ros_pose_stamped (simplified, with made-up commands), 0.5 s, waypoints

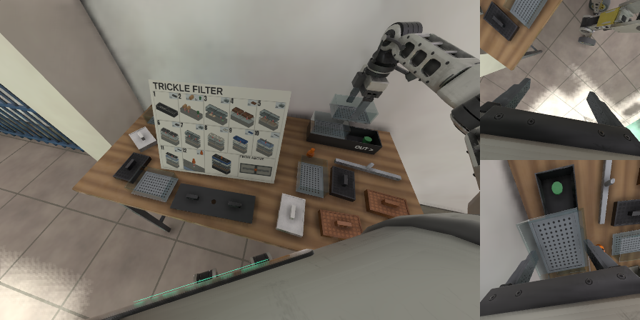R 484 -540 154, 0 1 -100, -88 47 0, 89. L 260 390 283, 0 0 -100, -100 0 0, 110. Base. Head -15 54. Camera 111 -19 511, 57 -15 -81, -26 -97 0
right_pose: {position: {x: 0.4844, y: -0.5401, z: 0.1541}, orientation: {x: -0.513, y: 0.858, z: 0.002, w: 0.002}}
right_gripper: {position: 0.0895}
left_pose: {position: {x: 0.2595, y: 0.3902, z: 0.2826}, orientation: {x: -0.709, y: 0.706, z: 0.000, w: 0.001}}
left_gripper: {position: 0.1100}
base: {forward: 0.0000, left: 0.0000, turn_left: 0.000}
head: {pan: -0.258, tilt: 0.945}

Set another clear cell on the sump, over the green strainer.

right_pose: {position: {x: 0.4634, y: -0.5859, z: 0.1526}, orientation: {x: -0.494, y: 0.869, z: 0.001, w: 0.000}}
right_gripper: {position: 0.0794}
left_pose: {position: {x: 0.2595, y: 0.3903, z: 0.2825}, orientation: {x: -0.709, y: 0.706, z: 0.000, w: 0.001}}
